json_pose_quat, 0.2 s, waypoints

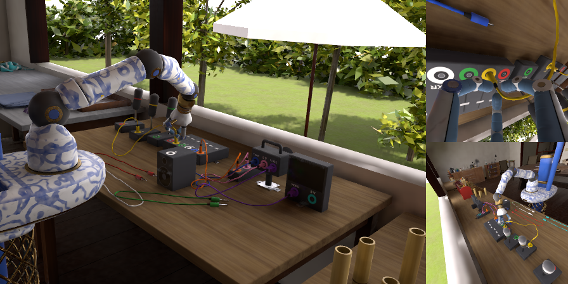R 684 194 842, 13 48 -87, 20 85 50, 16, tips 0 -16 132, 14 8 132, -14 8 132. Base. Camera -415 -1159 1376, 67 68 -31, 72 -69 5
{"arm": {"position": [0.684, 0.194, 0.842], "rotation": [0.038, 0.114, 0.960, 0.253], "gripper": 0.016, "thumb": [0.000, -0.016, 0.132], "index": [0.014, 0.008, 0.132], "middle": [-0.014, 0.008, 0.132]}, "base": [0.000, 0.000, 0.000]}

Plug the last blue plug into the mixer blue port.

{"arm": {"position": [0.682, 0.191, 0.851], "gripper": 0.026, "thumb": [0.000, -0.022, 0.132], "index": [0.018, 0.011, 0.132], "middle": [-0.018, 0.011, 0.132]}}
